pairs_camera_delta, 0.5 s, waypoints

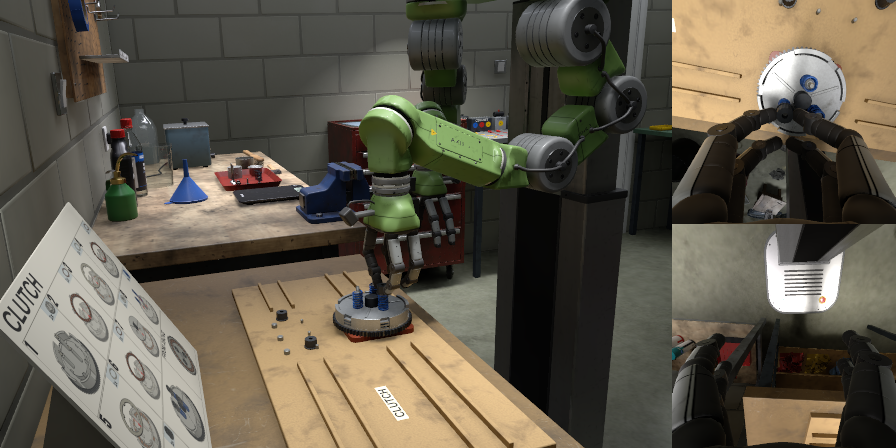R 212 20 1336, 4 96 26, 38 23 -90, 126, tips 18 -74 147, 18 74 147, -18 74 147, -18 -74 147. L 93 95 943, 4 97 26, -44 -21 87, 15, tips 18 16 146, 18 -15 146, -18 -9 144, -18 10 144. Base. Camera 430, -4 -96 -26

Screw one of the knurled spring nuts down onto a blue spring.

R: position x=+0 y=+0 z=+0 | L: position x=-2 y=+5 z=-18 rotation rx=+2.5 ry=+62.1 rz=+16.8 grip=-15 thumb thumb_x=+0 thumb_y=-8 thumb_z=-3 index index_x=+0 index_y=+11 index_z=-3 middle middle_x=+0 middle_y=+6 middle_z=-2 ring ring_x=+0 ring_y=-5 ring_z=-2 | base forward=+0 left=+0 turn_left=+0.0
